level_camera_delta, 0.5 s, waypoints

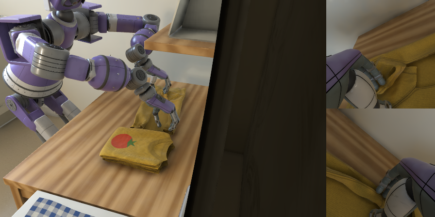R 27 566 882, 6 100 -1, 98 -6 -17, 32, tips 15 23 124, 21 70 125, 4 70 125, -12 70 121. L 4 563 1171, 5 100 1, -99 5 -14, 32, tips 15 -23 125, 21 -70 126, 4 -70 125, -13 -70 121. Base. Camera 592, 2 49 87, 100 -3 0

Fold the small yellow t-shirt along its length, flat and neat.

R452494509504499523499t500500500i500499500m500501500r500500500 L449494484497495523499t500500500i500500500m500500500r500500500 B500500500
